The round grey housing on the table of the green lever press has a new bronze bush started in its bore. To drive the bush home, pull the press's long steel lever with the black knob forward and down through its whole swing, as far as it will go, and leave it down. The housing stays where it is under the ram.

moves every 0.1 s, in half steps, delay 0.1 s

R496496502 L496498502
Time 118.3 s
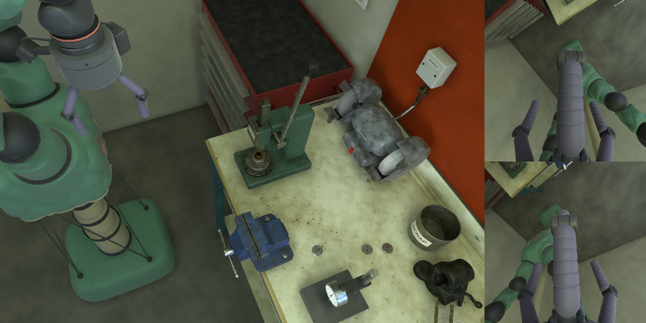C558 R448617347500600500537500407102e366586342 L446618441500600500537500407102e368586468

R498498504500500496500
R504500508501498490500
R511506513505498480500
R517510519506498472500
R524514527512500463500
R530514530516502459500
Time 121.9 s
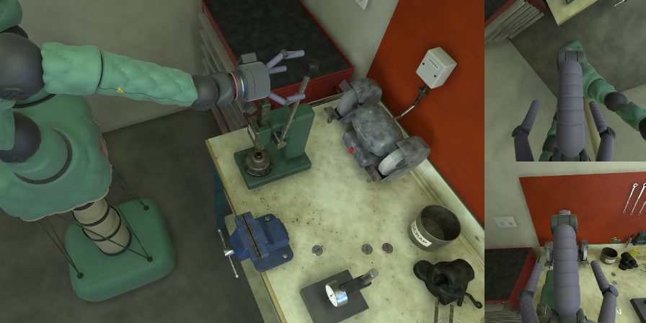C558 R537652408593509537536450421102e412602357 L446618441500600500537500407102e368586468

R531502516
hold
hold
hold
hold
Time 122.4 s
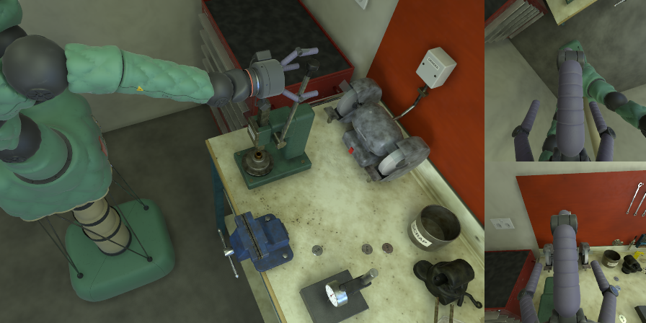C558 R546653412593509536536450421102e418605360 L446618441500600500537500407102e367586468

hold
hold
R496494502
R494492502
hold
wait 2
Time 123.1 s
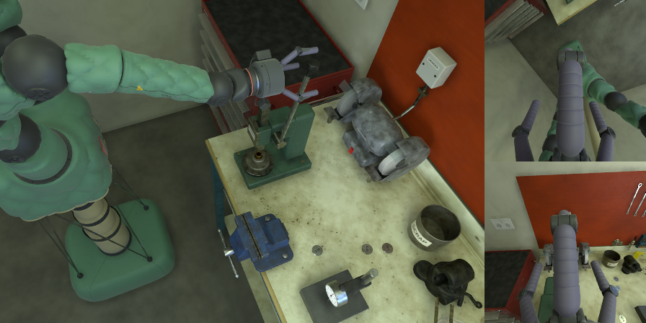C558 R546652412593509536536450421102e418605360 L446618441500600500537500407102e368586468

hold
R515490515500500500460
R530486524500500500460
R530486524500500500460
hold
R504492506500500500460
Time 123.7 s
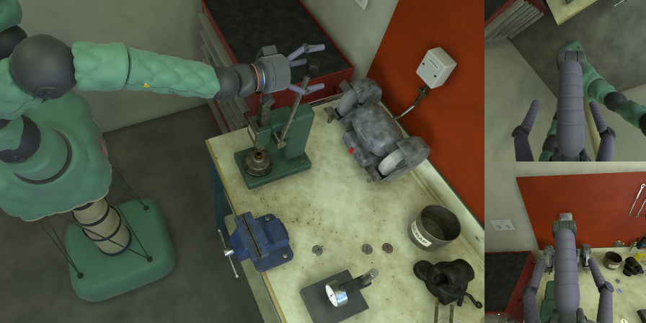C558 R550651415593509536536450421083e420606361 L446618441500600500537500407102e368586468

R498494502500500500460
R496494500500500500460
R496496502500500500460
R496498502500500500460
R496498502500500500460
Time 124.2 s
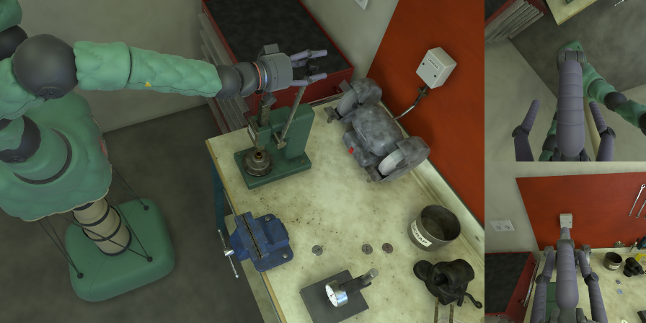C558 R550651415593509536536450421040e421606362 L445618441500600500537500407102e367586468

R496496502500500500469
hold
hold
hold
hold
hold
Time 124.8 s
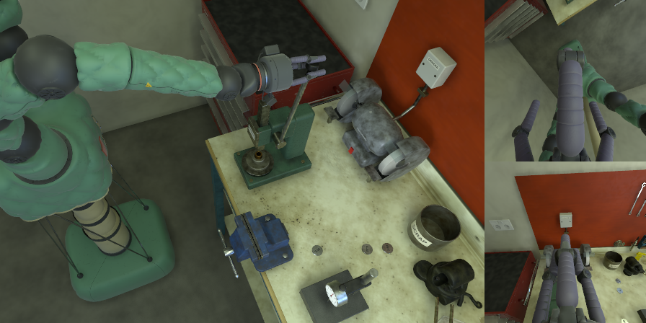C558 R550652414593510536536450421024e421606362 L446618441500600500537500407102e367586468

R472488494502500496500
R445484483
R410484469502500494500
R385486459502500494500
R367494452502500494500
R357504449500500496500
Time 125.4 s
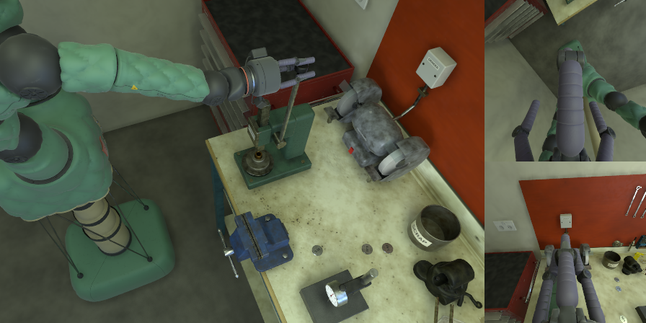C558 R541650411593506537535450420025e413603358 L446618441500600500537500407102e367586468

R355516449502500496500
R355528449502500496500
R359542451502500496500
R361554450500500498500
R367566452500500498500
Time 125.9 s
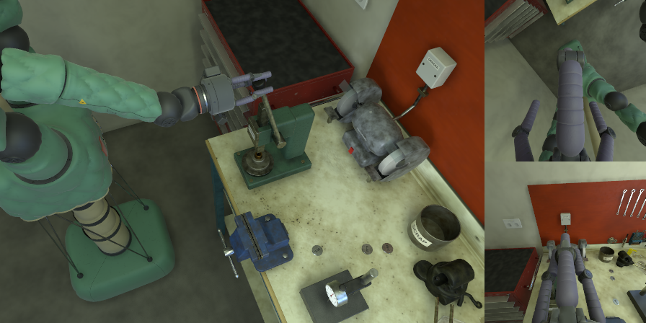C558 R515654400593500537532450419028e395598351 L446618441500600500537500407102e367586468

R371578456500500500500
R379590457502500500500
R387600461502500500500
R396610464502500498500
R406618468
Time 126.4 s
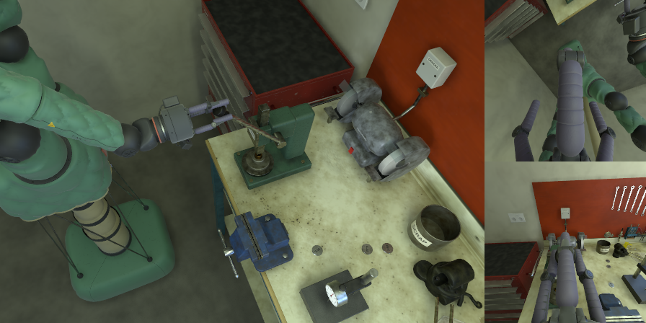C558 R493667392593496537530450419031e388600349 L445618441500600500537500407102e368586468

R416628471500500500500
R426634476502500498500
R439638480502500498500
R449640485502500498500
R461636490502500498500
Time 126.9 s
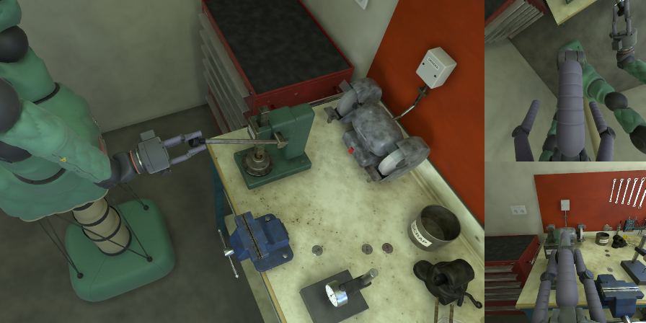C558 R475692385593491537528450418032e400614345 L445618441500600500537500407102e368586468

R472630494502500498500
R482620497502500498500
R488612501502500498500
R494606502502500498500
R500610504500502500500
